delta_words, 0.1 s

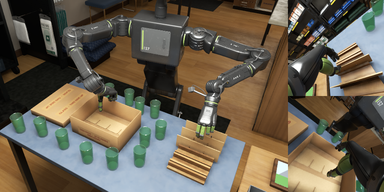R -166 835 1050, 1 100 1, 50 -2 87, 88, tips 15 -5 124, 23 98 125, 6 98 125, -10 40 66, -22 39 59. L 289 829 839, 3 100 -9, 40 8 91, 20, tips 15 -29 124, 24 -64 125, 6 -65 125, -10 -40 66, -22 -39 60. Base. Camera 981, 2 60 80, 100 -3 0

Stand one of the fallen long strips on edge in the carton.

R right 1 down 7 near 1 tipaway 0i500500500m500500500r499501500l500500500 L right 0 tipaway 0 close 1t500500500i500500500m500500500l501500500 B500500500
